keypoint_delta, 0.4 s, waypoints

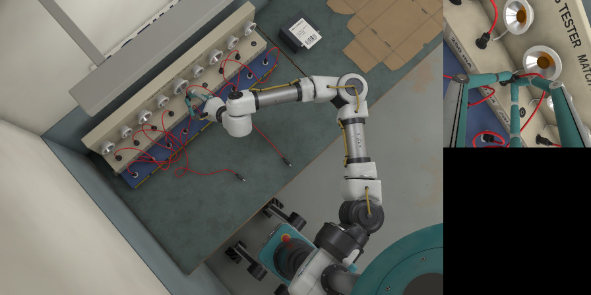R -128 1385 450, -62 60 51, 37 -35 86, 8, tips 0 -17 197, -5 3 197, -9 0 200. Base. Camera 1525, 0 98 18, 100 0 0

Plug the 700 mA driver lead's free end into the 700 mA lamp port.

R500512499485515466515483537t500528490i470477478m546480472
